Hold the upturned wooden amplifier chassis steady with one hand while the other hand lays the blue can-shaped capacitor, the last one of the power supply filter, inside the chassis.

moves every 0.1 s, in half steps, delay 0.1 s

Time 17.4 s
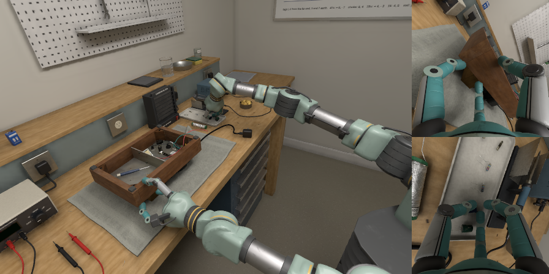C533 R494632503479583552565472571017t500483646i514508647m486508647e569594441 L449619361419503558498400502062t500544647i530479646m471479645e559614290

R502496492499488502500
R502494492499486502500
R501494490498484501500
R503494490498484501500
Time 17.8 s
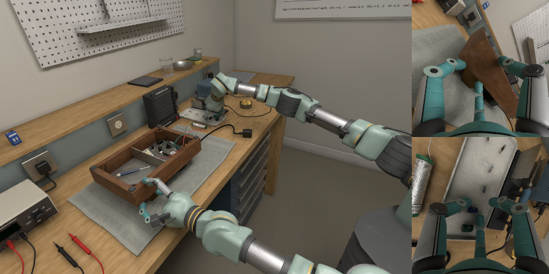C533 R493632502475583550560473575038t500473646i523514647m477513647e571594443 L449618361419503558498400502062t500544647i530479646m471479645e559614290

R503496490497484503500
R501496490497484503500
hold
hold
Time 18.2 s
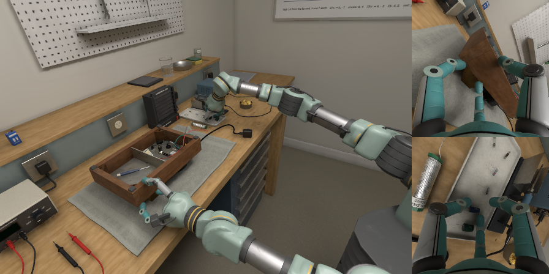C533 R493632501470583547554475580038t500473646i523514647m477513647e574595445 L449618361419503558498400502062t500544647i530479646m471479645e559614290

R503494495
hold
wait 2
R499496496502494501500
R493498494502488501500
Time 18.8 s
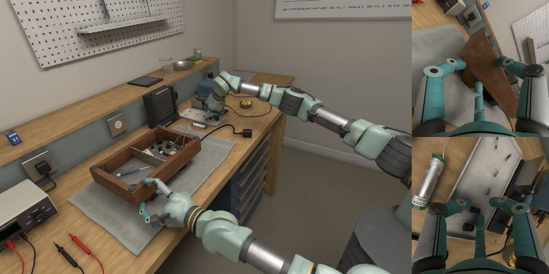C533 R493632501469583546553475581038t500473646i523514647m477513647e575595445 L449619361419503558498400502062t500544647i530479646m471479645e559614290

R487498494500482500500
R484498498500482500500
R484496498500482500500
R488496499500484500500 Lt500489498m503507499
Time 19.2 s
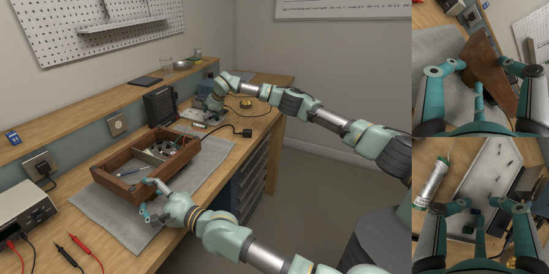C533 R490632501466583543546475585038t500473646i523514647m477513647e574595445 L449619361419503558498400502062t500544647i530479646m471479645e559614290

R494496498
hold
hold
hold
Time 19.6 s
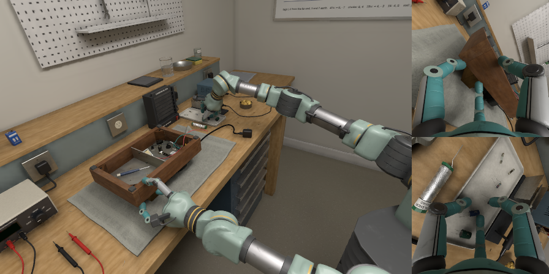C533 R488632501463583541540475588038t500473646i523514647m477513647e571595443 L449619361419503558498400502062t500544647i530479646m471479645e559614290

hold
R503496497502502501500t500504500i496497500m505498500
R501496498501504502500
R499496498503506503500t500504500i496497500m505498500
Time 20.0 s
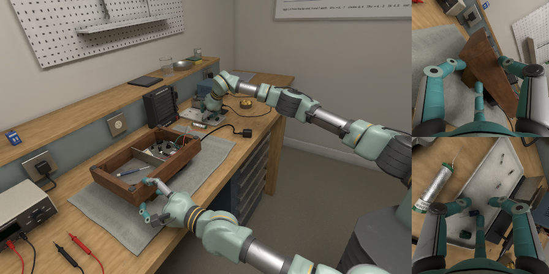C533 R488632501463583541541475588037t500473646i523513647m477513647e571595443 L449619361419503558498400502062t500544647i530479646m471479645e559614290

R499498498503506503500t500501500i498499499m502498499
R499498498503506503500t500505498i493496497m506496497
R499498498501506502500t500501500i498499499m502499499
R503496495501506502500t500503499i495497498m505497498
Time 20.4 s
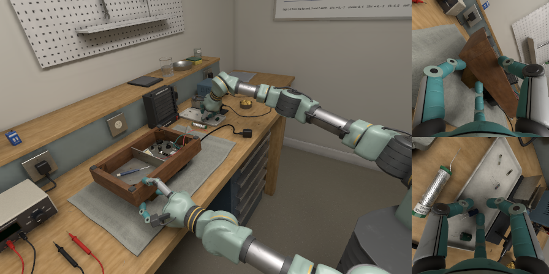C533 R487632501463582543543474586026t500478646i518510646m482510646e571595442 L449619361419503558498400502062t500544647i530479646m471479645e559614290

R510496494499506502500t500505498i493496497m507496497
R515496490499508502500t500500501i502502502m497501502
R517496490t500500501i501501501m499500501
R513498489t500497502i506503503m494503503
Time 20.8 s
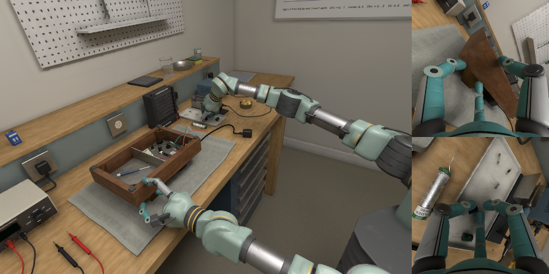C533 R488632501464582545547474585015t500482645i513507644m488507644e572595443 L449619361419503558498400502062t500544647i530479646m471479645e559614290

R510498492500502500500
Rm497502501
Li496508499
hold
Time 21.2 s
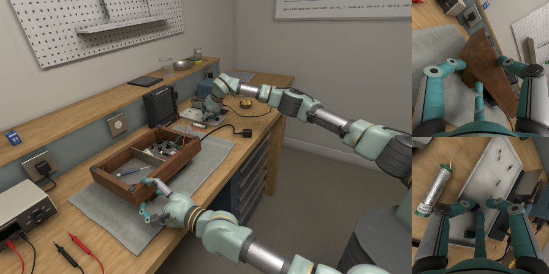C533 R489632500465582545548474584025t500479646i518510647m483510646e574596445 L449619361419503558498400502062t500544647i530479646m471479645e559614290

hold
hold
R503494497
hold
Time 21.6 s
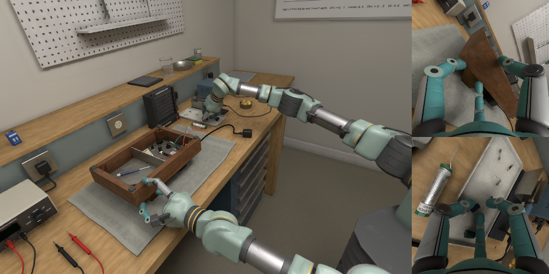C533 R489632500465582545548474584026t500479647i518510647m482510647e574596445 L449619361419503558498400502062t500544647i530479646m471479645e559614290

R501494498
hold
hold
hold
R505496497
